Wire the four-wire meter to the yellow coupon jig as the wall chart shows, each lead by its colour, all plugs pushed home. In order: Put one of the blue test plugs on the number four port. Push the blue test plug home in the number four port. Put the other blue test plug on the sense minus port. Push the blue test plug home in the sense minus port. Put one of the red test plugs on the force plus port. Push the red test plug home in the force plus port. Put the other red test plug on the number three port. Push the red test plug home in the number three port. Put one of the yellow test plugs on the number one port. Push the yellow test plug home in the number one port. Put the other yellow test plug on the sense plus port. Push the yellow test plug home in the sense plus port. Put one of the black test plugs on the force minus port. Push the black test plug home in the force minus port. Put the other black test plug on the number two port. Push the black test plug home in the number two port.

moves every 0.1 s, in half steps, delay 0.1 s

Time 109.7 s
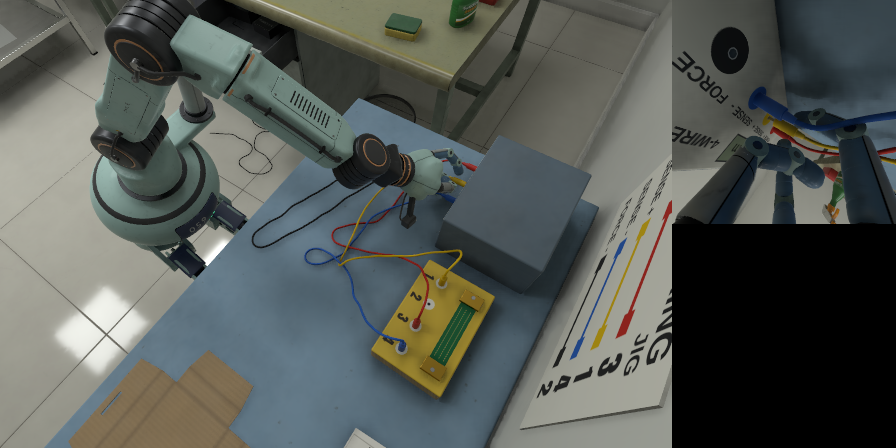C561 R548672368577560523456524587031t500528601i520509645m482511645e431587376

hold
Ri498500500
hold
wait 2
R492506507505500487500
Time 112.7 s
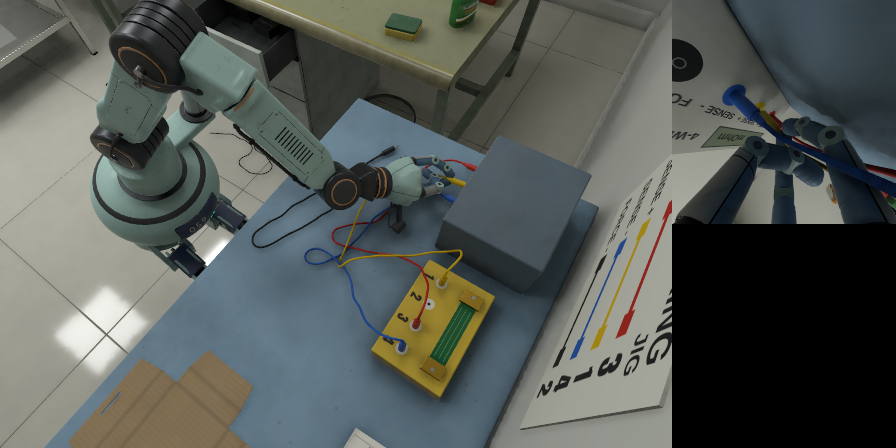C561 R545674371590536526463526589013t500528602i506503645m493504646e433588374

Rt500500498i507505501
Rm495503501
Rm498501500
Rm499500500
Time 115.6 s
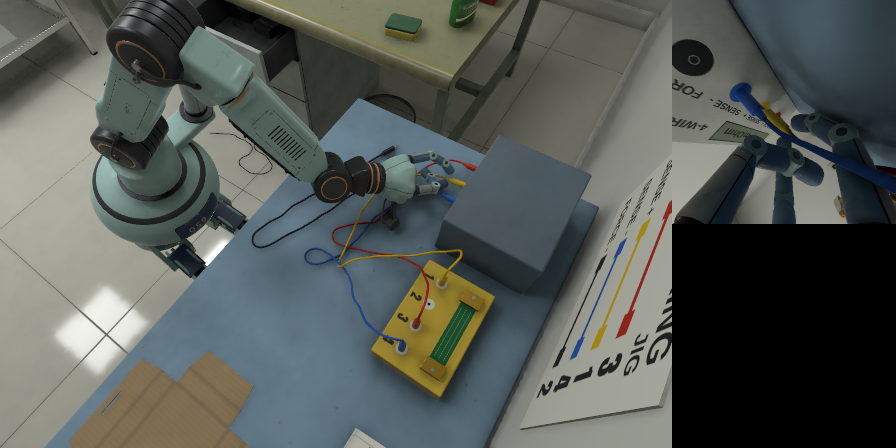C561 R544673370593532516474530592027t500528602i515509647m484509647e432587375

Ri492495500m510494499
R500502500m510494499
hold
Rm504498499
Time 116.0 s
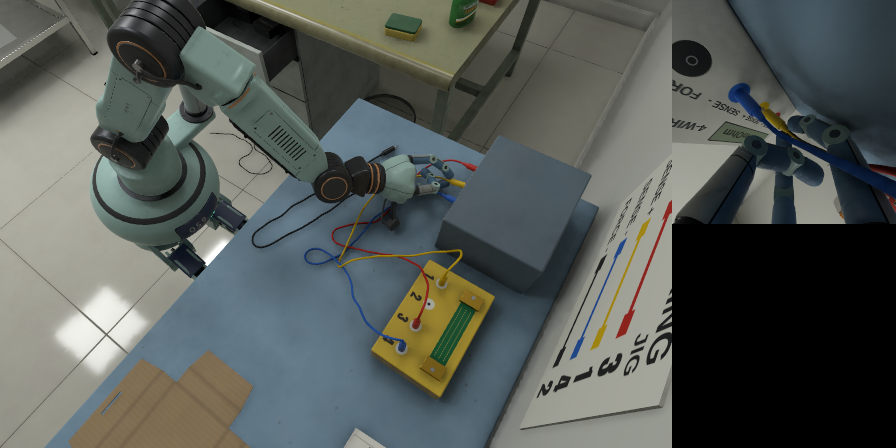C561 R544673370593532516474530592017t500528602i511506648m492504647e432587375

Ri495497499m507497497
Ri494497499m509496495
Rt500500499i493497499m511495494
Rt500500498i493497499m511496493
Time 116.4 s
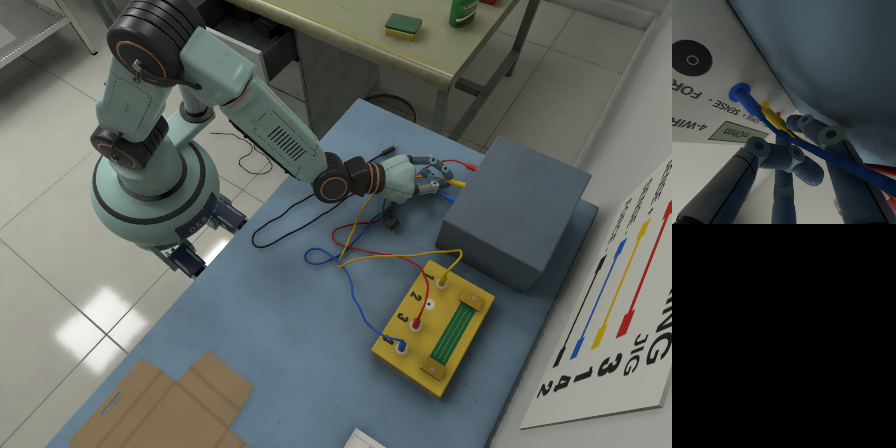C561 R544673370593532516474530592015t500528603i511505649m494503646e432587375

Ri493496498m510497494
Ri494496498m505501497
Rm500502500
Rt500500501i494497498m498503502
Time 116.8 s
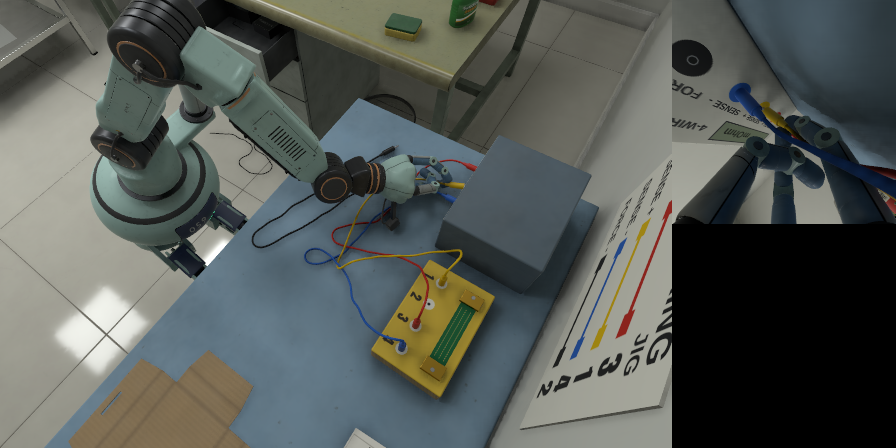C561 R544673370593532516474530592010t500528600i508504650m498500643e432587375

Rt500500502m498502502
Rm499501501
hold
Rm500501500
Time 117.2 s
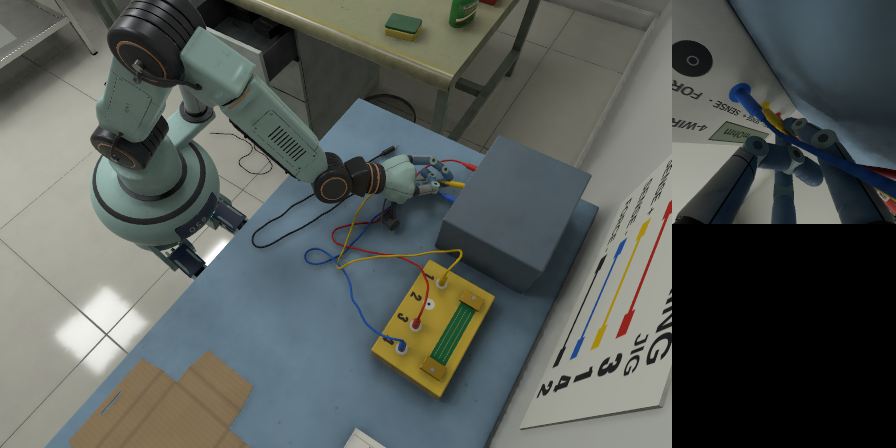C561 R544673370593532516474530592010t500528602i505503649m495502645e432587375

Rt500500498
hold
Ri501501499m496503501
Ri508505500m493505501
Ri509505501
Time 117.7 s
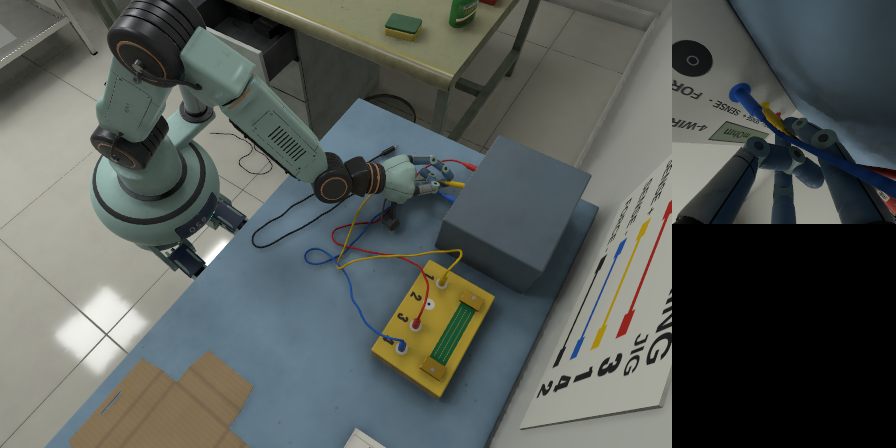C561 R544673370593532516474530592012t500528601i506504649m493503646e432587375

Rt500500501i509505500
Rt500500502i503502498
Ri500500497
Ri499499498
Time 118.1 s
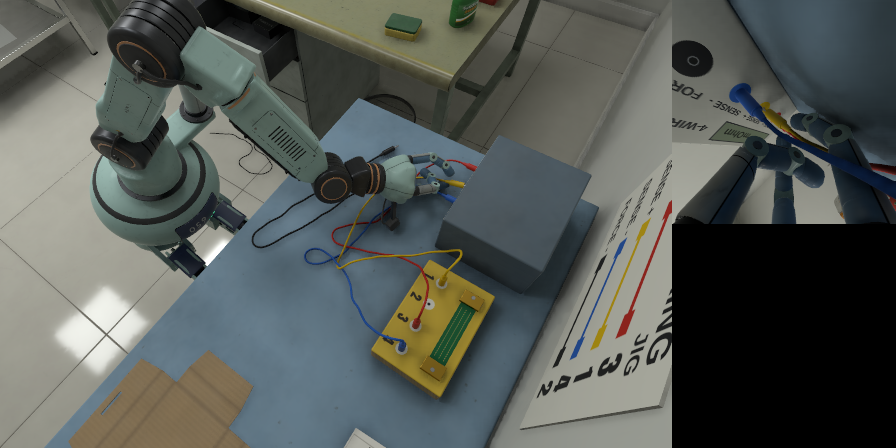C561 R544673370593532516474530592024t500528601i514509649m487507647e432587375

hold
hold
hold
hold
R505496505
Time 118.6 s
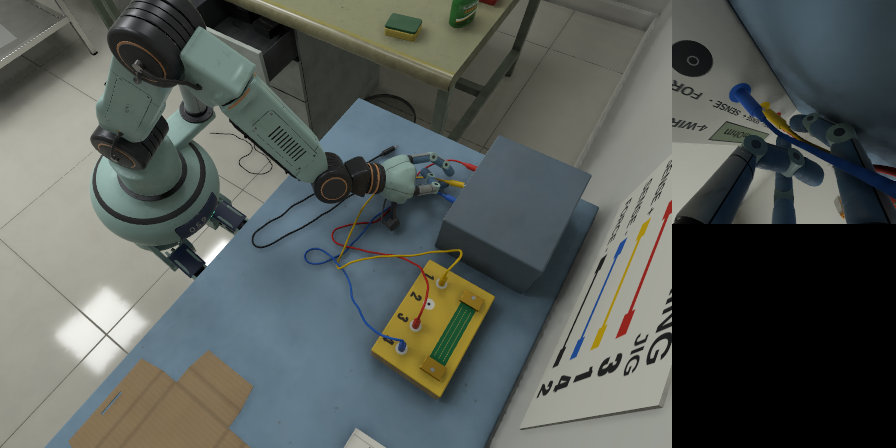C561 R544673370593532516474530592023t500528602i513508647m486507647e432587375

R510492510
R510492508
R508496502
R507498497
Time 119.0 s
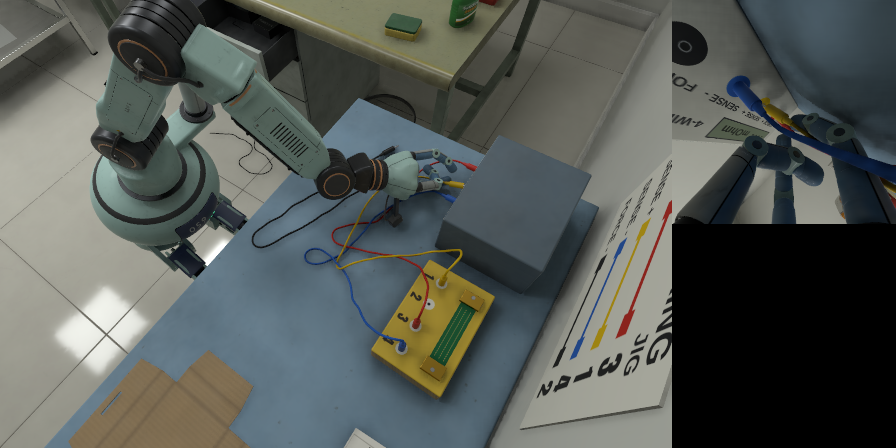C561 R546672372593532516474531592023t500528602i514508647m486507647e432587376

R505500497
hold
hold
hold
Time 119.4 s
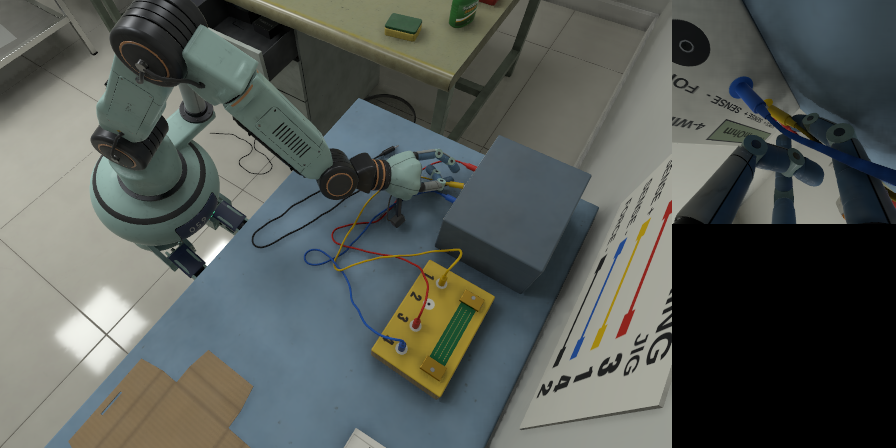C561 R547672371593532516474530592023t500528602i513508647m486507647e433588376

hold
hold
hold
hold
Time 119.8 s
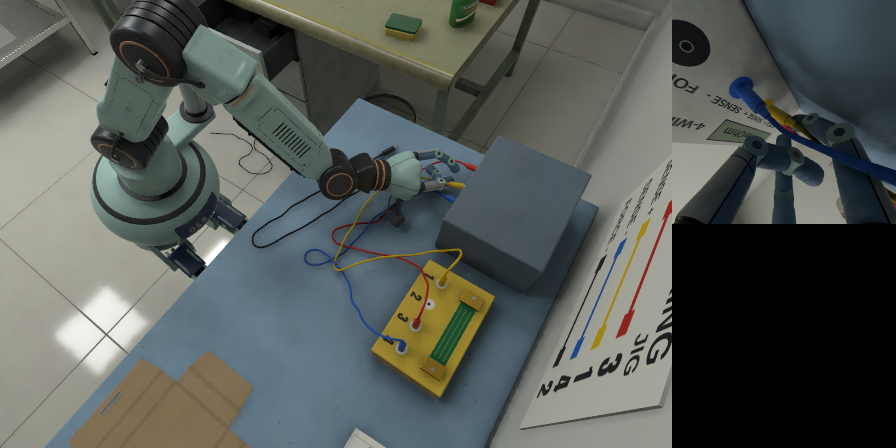C561 R547672371593532516474530592023t500528602i514508647m486507647e433588376

R500500502498498500500
R501500504489492504500
R503500507478484507500
R502500509471480510500
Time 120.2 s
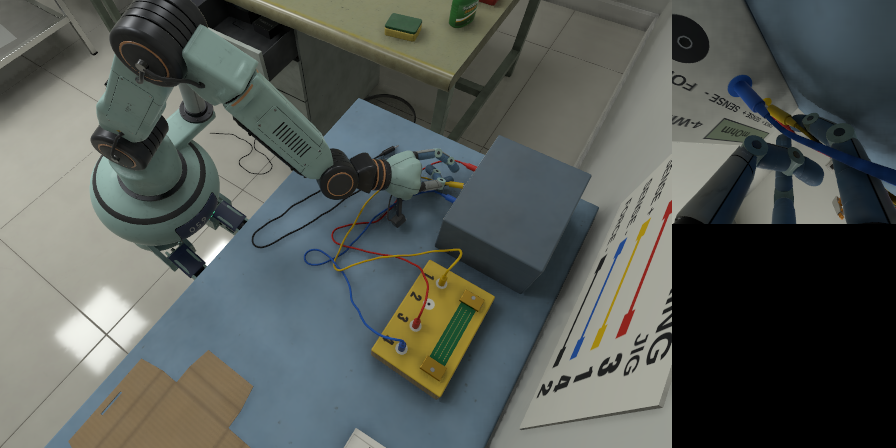C561 R547672372593533517471533590023t500528603i514508647m487508647e432587376

R502500509471480510500
R502500509471480510500
R500502508471480510500
R500502508473480510500
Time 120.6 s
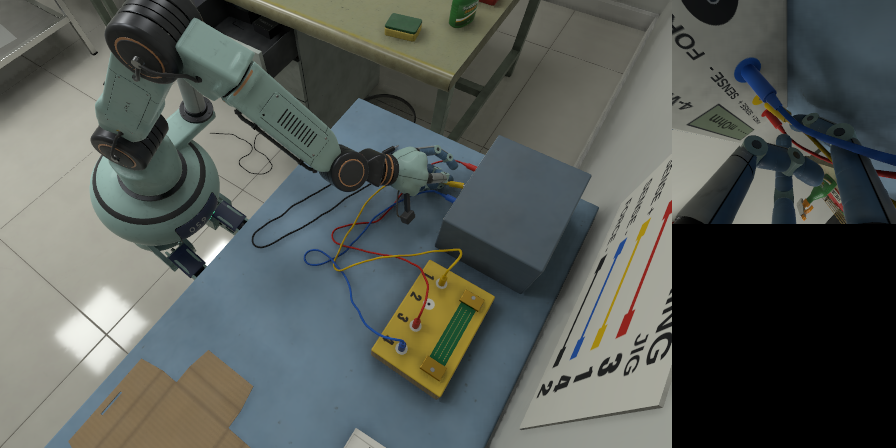C561 R547673374587545522455549575023t500528602i514508647m487508647e431586376

R498504508473480510500
R499502506471480510500
R499502506472480508500
R498504508472480508500
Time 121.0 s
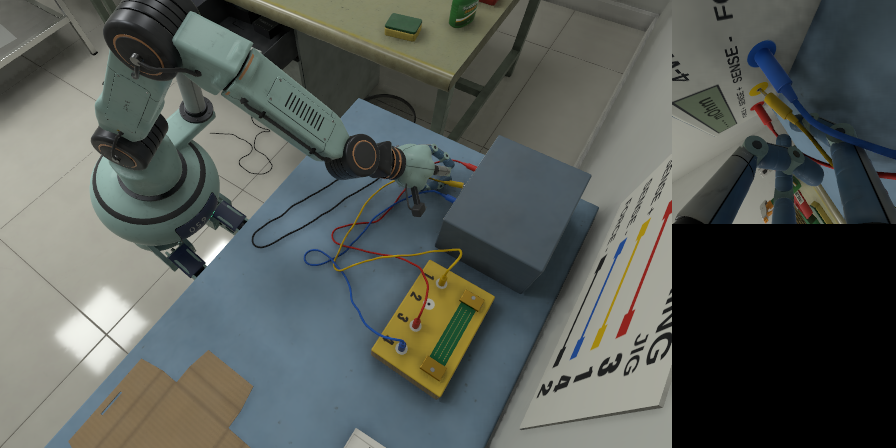C561 R547674375579556524441559555023t500528603i514508647m487508647e431586377

R496504507471482510500
R496504507471480510500
R497504505471480510500
R495506505473480510500
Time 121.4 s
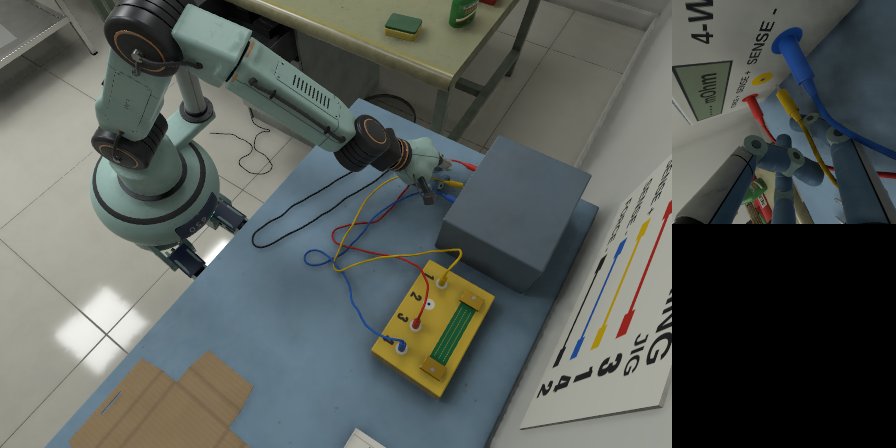C561 R546675377572566522430564532023t500528602i514508647m487508647e431586379

R495504505471480510500
R493506505471480510500
R493506505472480508500
R493506503471480510500
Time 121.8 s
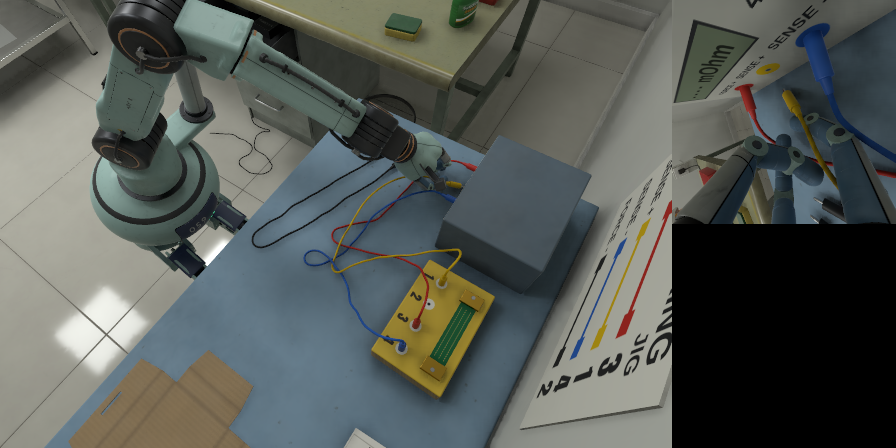C561 R545676378563576517423563507023t500528602i513508647m487507647e431585380

R492506500473482510500
R491502494485488505500
R490500490
R489498485498500502500
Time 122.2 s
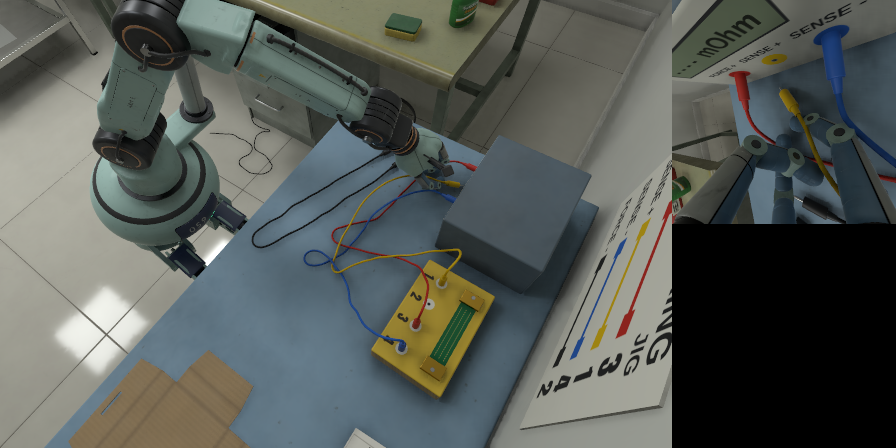C561 R543677378557582510420558486023t500528602i513508647m487507647e432585382

R489496483
R489496483500500500500
R491498486
R492500488
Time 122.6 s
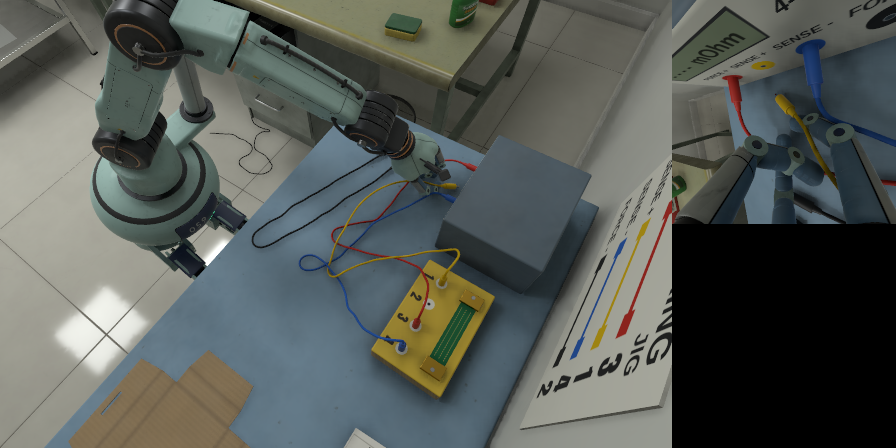C561 R540677374557582510419558486023t500528602i513508647m487507647e430584381

R492500490
hold
R498498498
hold
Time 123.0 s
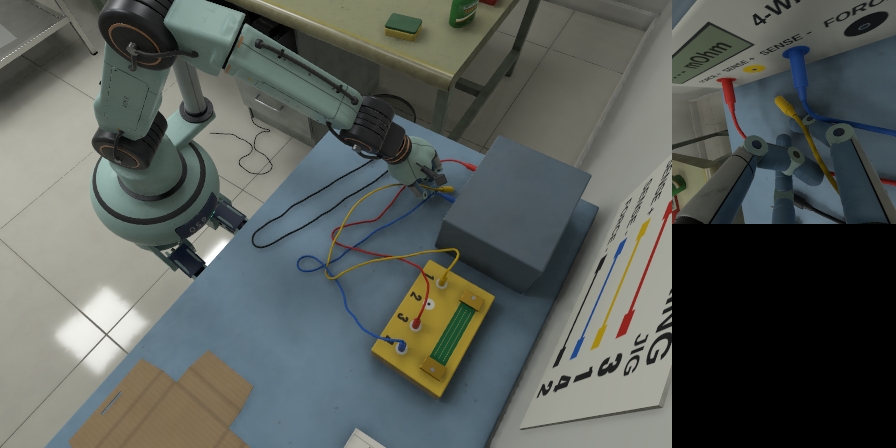C561 R539677372557582510419558486023t500528603i513508647m487507647e429584380

hold
hold
R499502504
R498504508
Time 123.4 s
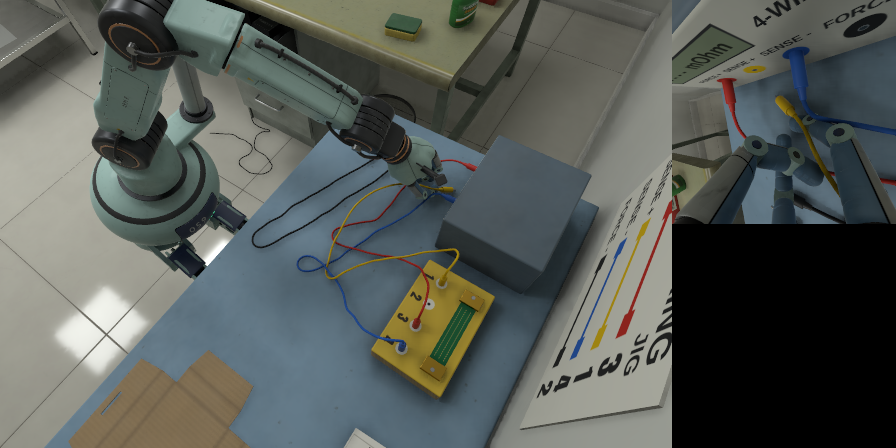C561 R539677372557582510419557486023t500528602i513508647m487507647e429584380

R497504516
R496502526
R495500532
R493500531
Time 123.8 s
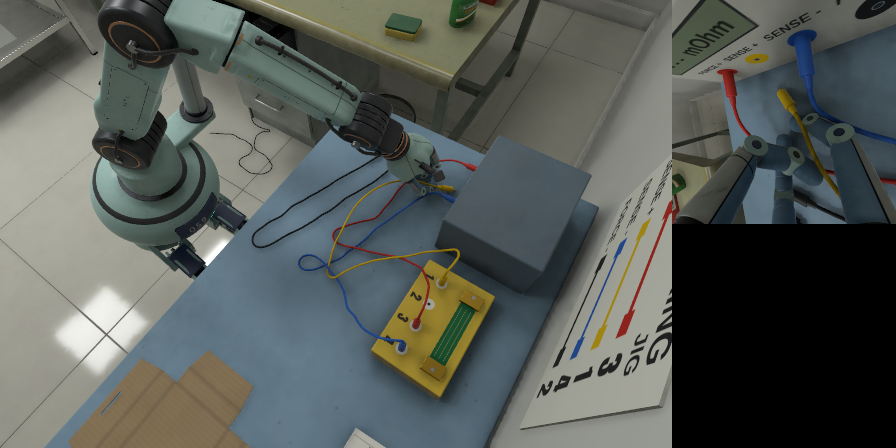C561 R538677376557582510419558486023t500528603i513508647m487507647e429583381

R497496522
R500492510
R502488502
R500488498
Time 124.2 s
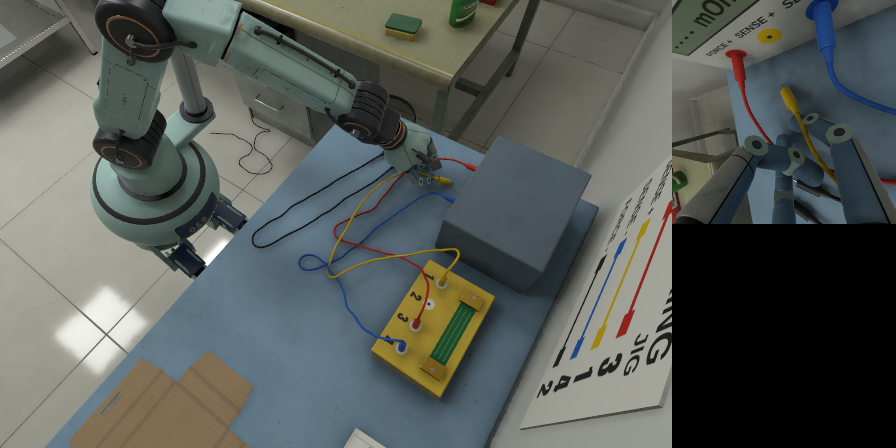C561 R538676380557582510419558486023t500528602i513508647m487507647e427582383

R500492498
hold
hold
hold
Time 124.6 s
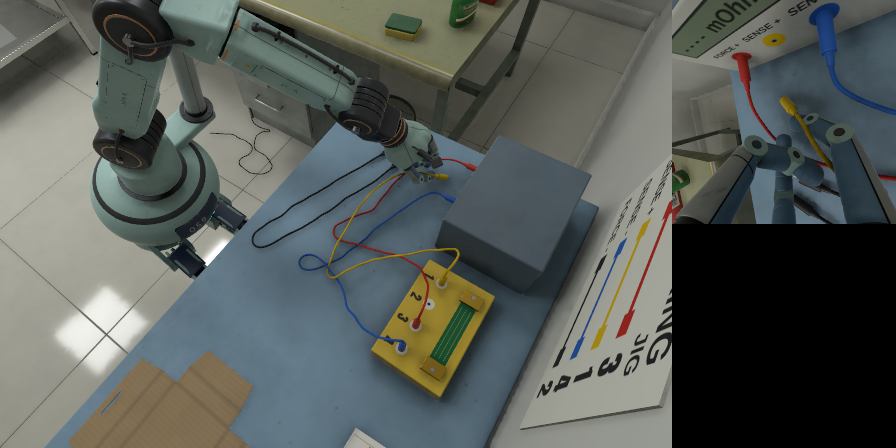C561 R538675380557582510419557486023t500528603i513508647m487507647e427582383

hold
Ri509505499
hold
Ri510506500
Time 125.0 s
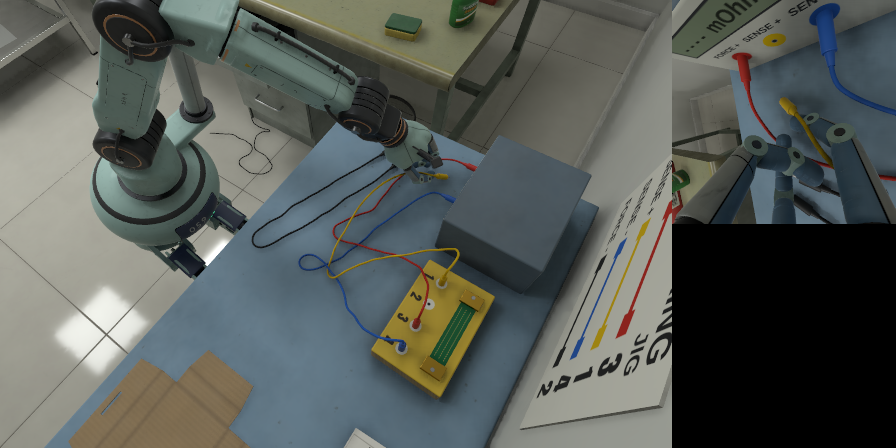C561 R538675380557582510419557486024t500528602i515509646m487507647e427582383

Ri511506501
hold
hold
hold
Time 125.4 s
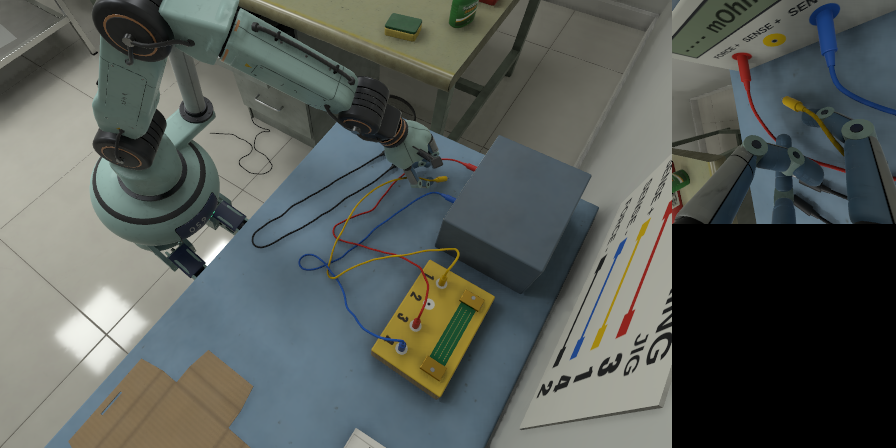C561 R538675380557582510419557486033t500528603i527516647m487507647e427582383

hold
hold
R496500499
R490500498
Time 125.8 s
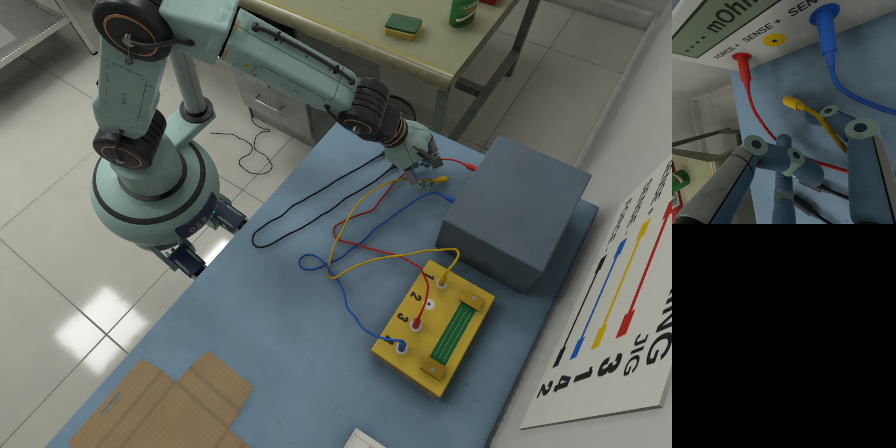C561 R538675380557582510419557486035t500528602i529517647m487507647e427582383

R483500494498498502500
R477500493495498503500
R473500492492496507500
R471500492492494510500
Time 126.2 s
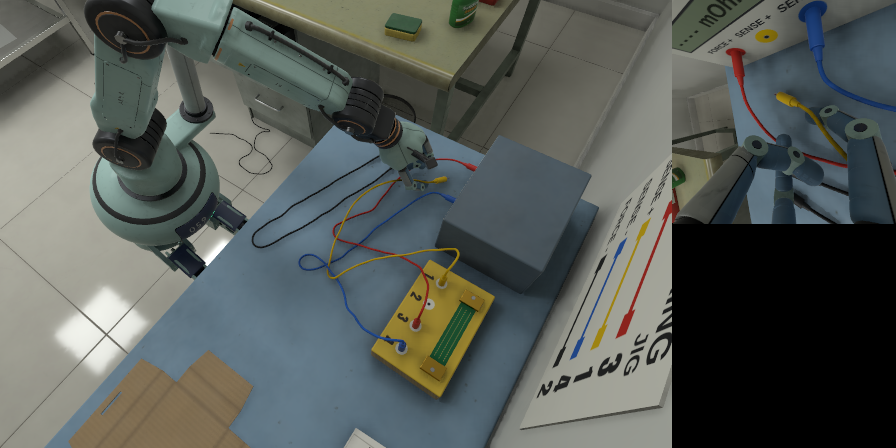C561 R534675379556583509419556484035t500528603i529517647m487507647e425581383

R467500491487492513500
R467502493484490515500
R470502495482488518500
R473502494479488520500
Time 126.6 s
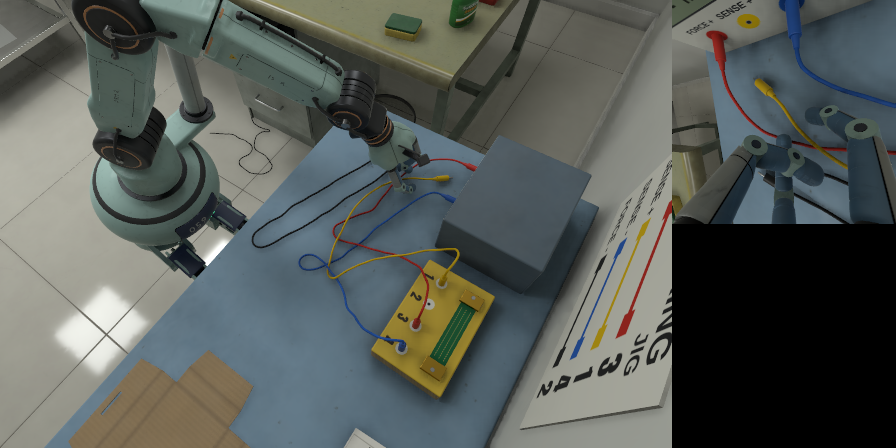C561 R527675377548588504416547475035t500528602i529517647m487507647e422579383

R475502494480488518500
R475504494479488520500
R479504495479488520500
R484504497480488518500
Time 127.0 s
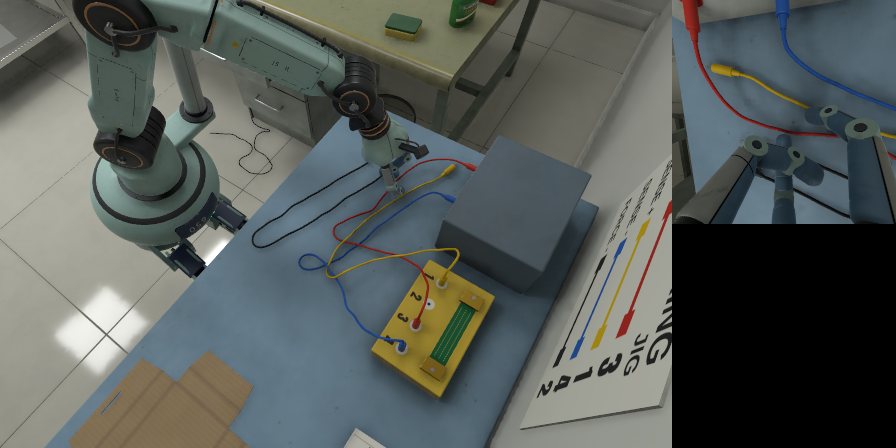C561 R521676376534594494413529460035t500528602i529517647m487507647e422579385

R486504499479488520500
R488504499479488520500
R494502501482488518500
R496502501482488516500
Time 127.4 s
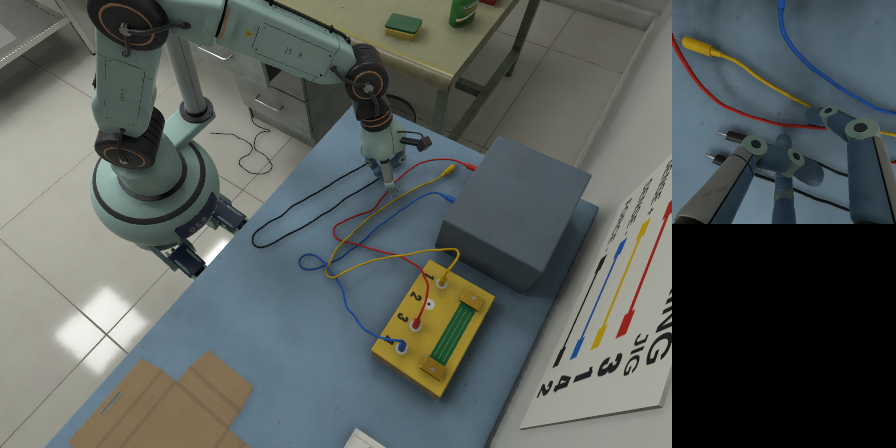C561 R517677375522596482414510449035t500528602i529517647m487507647e425580386

R498504502482490515500
R498502500485492513500
R503494495492496508500
R507484489
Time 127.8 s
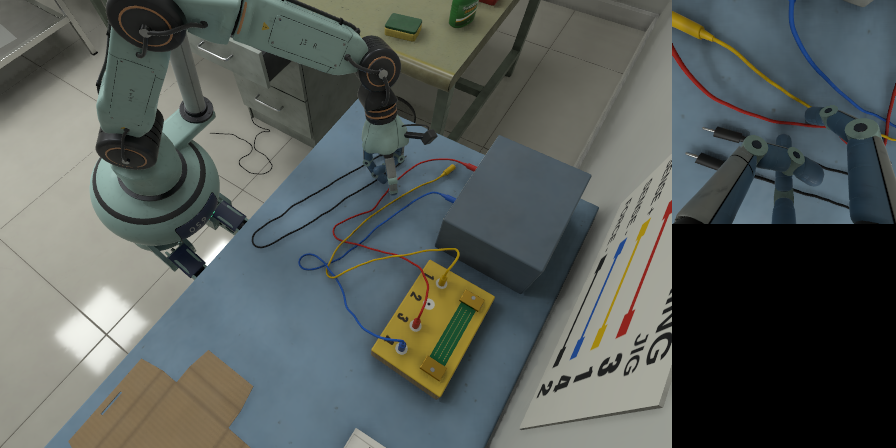C561 R516677374513595471418493443035t500528602i529517647m487507647e429582388

R509476486500500500500
R509476486
R509480486
R507486489
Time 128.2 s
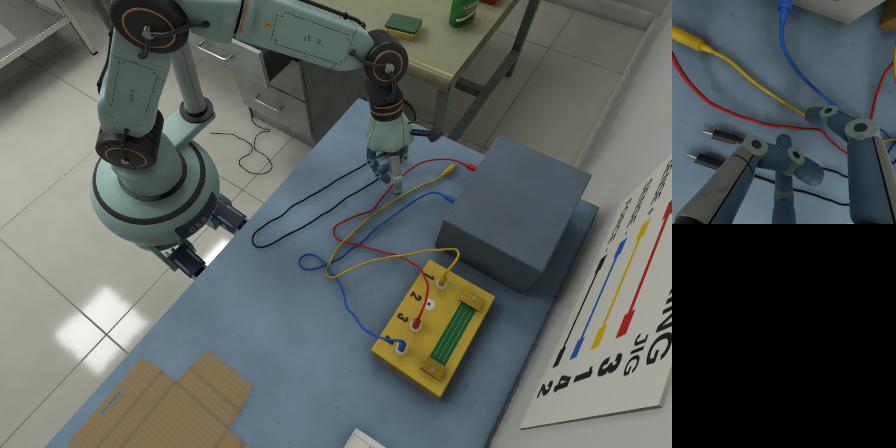C561 R518672372511595470419492442035t500528603i529517647m487507647e430583388

R503492495
hold
hold
hold
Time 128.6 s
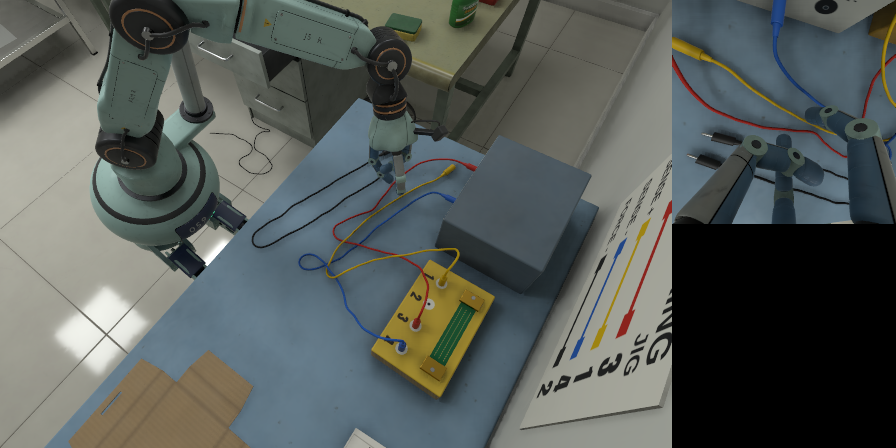C561 R519670370511595470419492442035t500528602i529517647m487507647e430583388

Ri492496500
Ri491495501
Ri490495501
Ri489494500
hold
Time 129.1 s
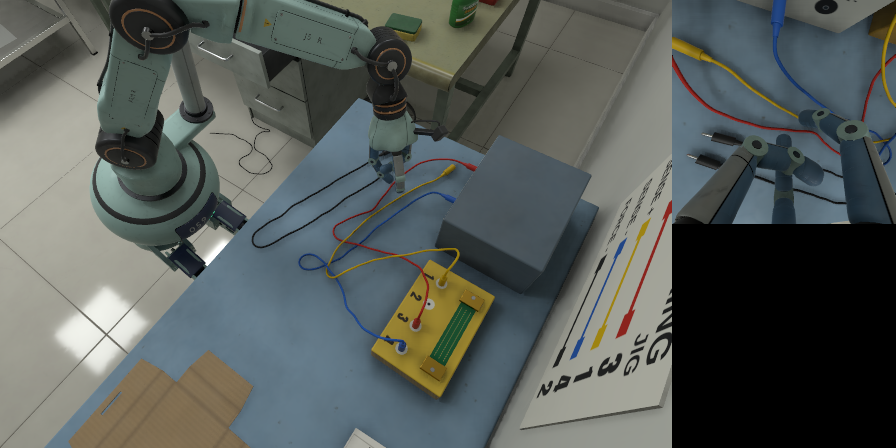C561 R519670370511595470419492442029t500528602i522513648m487507647e430583388

hold
hold
Ri499499499
hold
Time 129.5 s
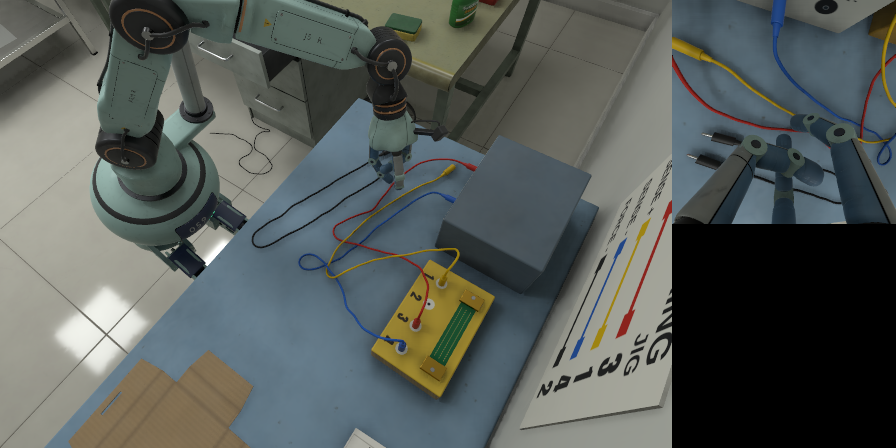C561 R519670370511595470419492442023t500528602i514508647m487507647e430583388

hold
R504506493509498506500
R507512487520496513500
R507516485523496515500
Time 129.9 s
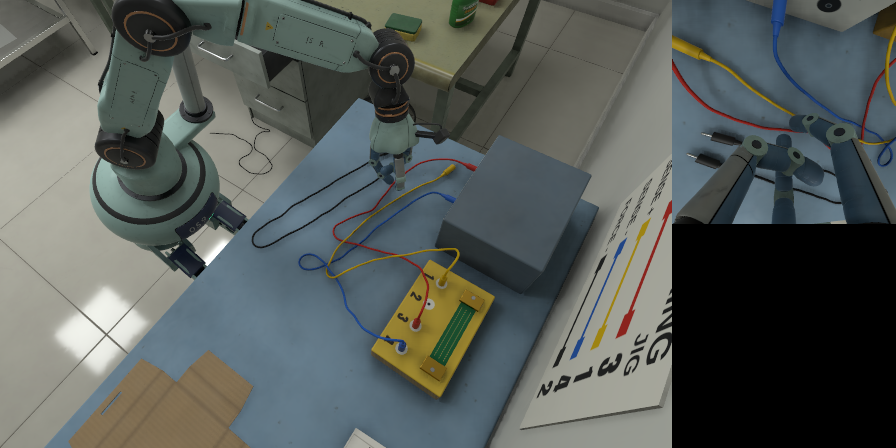C561 R519671369509596475420492441023t500528602i513508646m487507647e431584387

R507514485524496513500
R507514485524496513500
R507516485522496513500
R506522491512498509500
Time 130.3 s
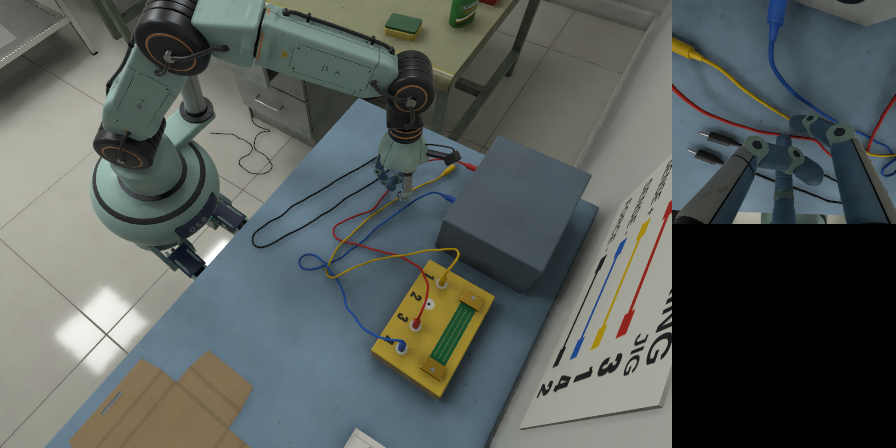C561 R520675367499600493422494437023t500528602i513508646m487507647e437589383

R502526498
R500522502
R498514500500500500500
hold
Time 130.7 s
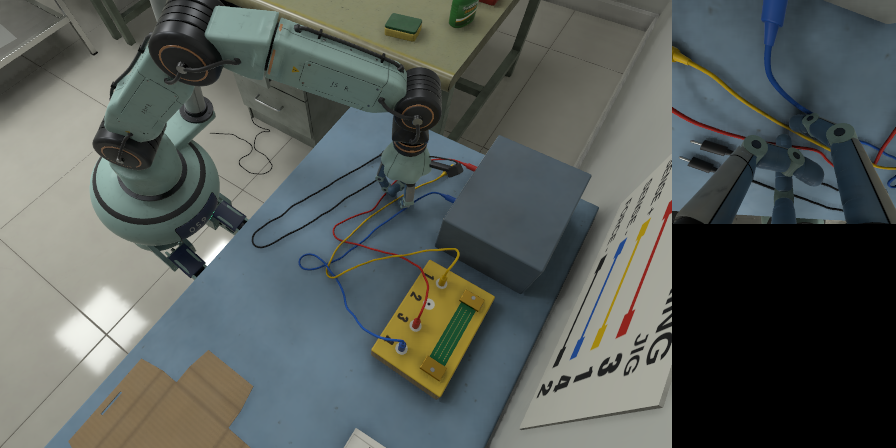C561 R521679366496600496423494437023t500528602i513508646m487507647e441593381

hold
hold
hold
Ri491495498m510495498
Ri489494496m511494496
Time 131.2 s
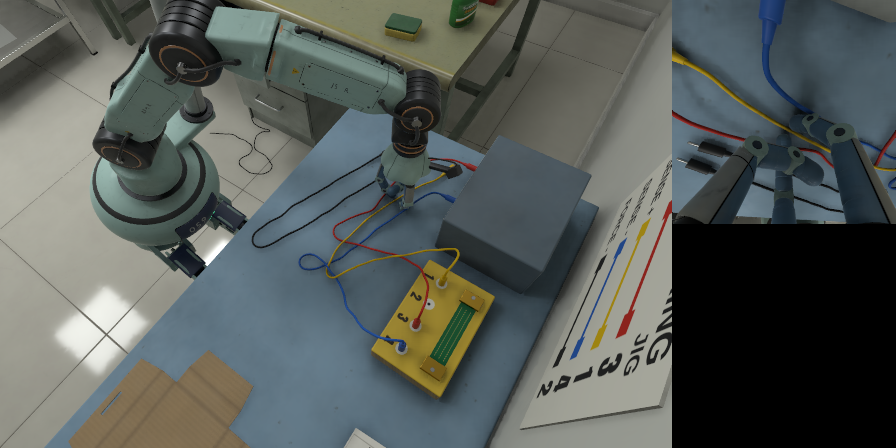C561 R521680366496600496423494437023t500528602i513508646m487507647e441593381

hold
hold
hold
Rt500500499
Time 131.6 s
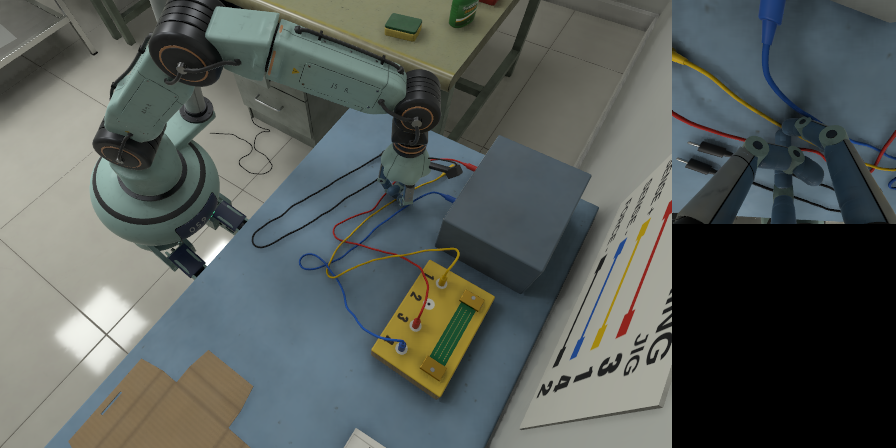C561 R521680366496600496423494437011t500528603i506503644m494502645e441593381

Rt500500498
hold
hold
Rt500500501
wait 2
Rt500500501i506504502m495504502
hold
Ri505504502
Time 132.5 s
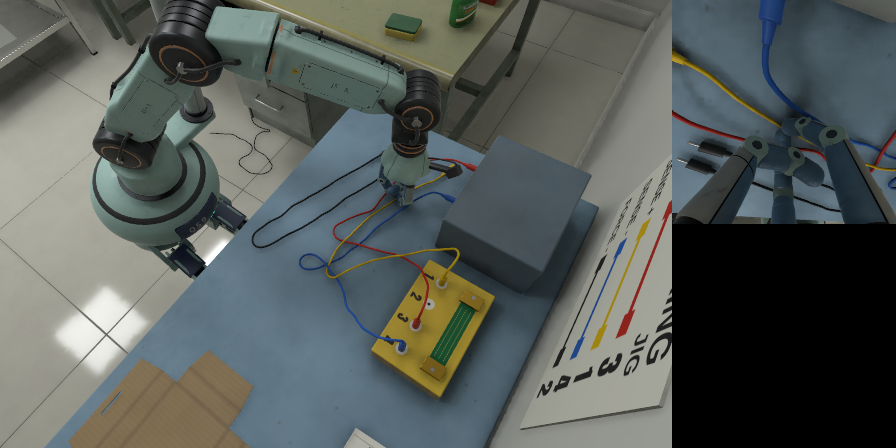C561 R521680366496600496423494437013t500528602i507503645m493503645e441593381

Rt500500499
Rt500500498
hold
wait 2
Rt500500501
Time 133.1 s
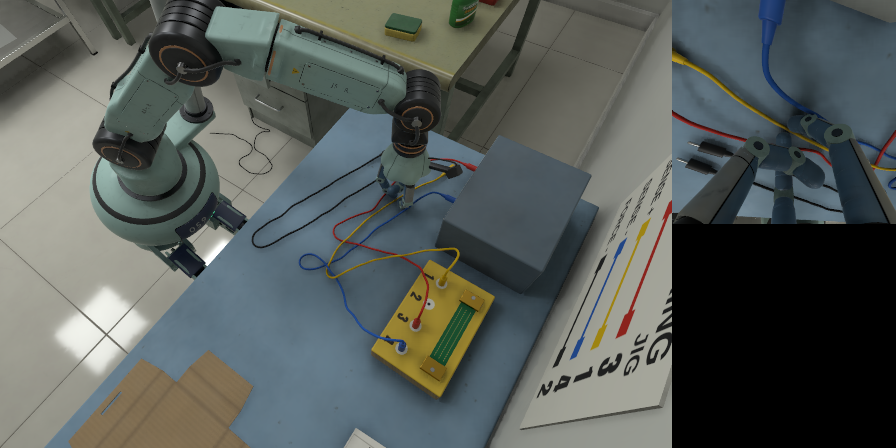C561 R521680366496600496423494437020t500528601i512507646m489506646e441593381

Rt500500502
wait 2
R500502502
R499504504t500500498
hold
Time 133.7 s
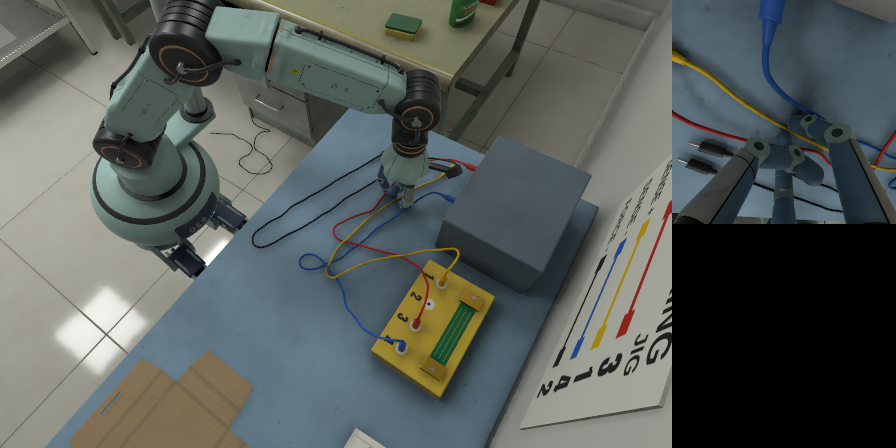C561 R521680366496600496423494437020t500528602i512507646m489506646e441593381

Rm499501500
Ri499500500m498501501
Rt500500501
Ri496498500m508495497
Rt500500502i488493497m512493497
hold
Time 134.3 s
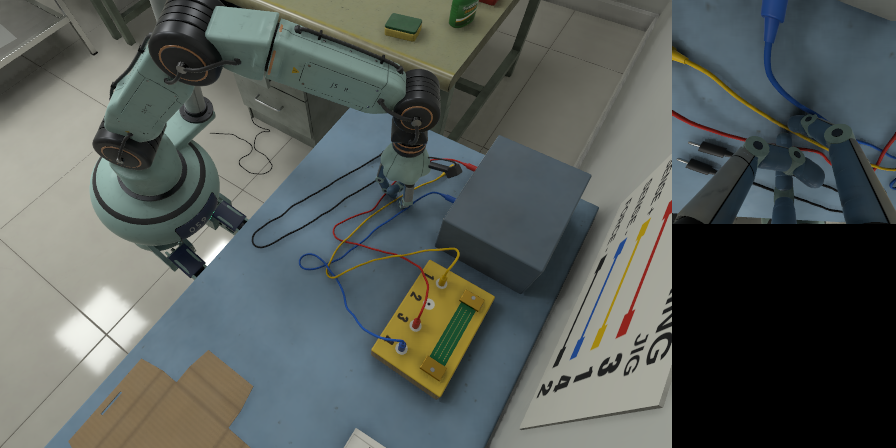C561 R521680367496600496423494437019t500528601i511507647m490506646e441593382

hold
Rm505498497
Rt500500498m505499497
hold
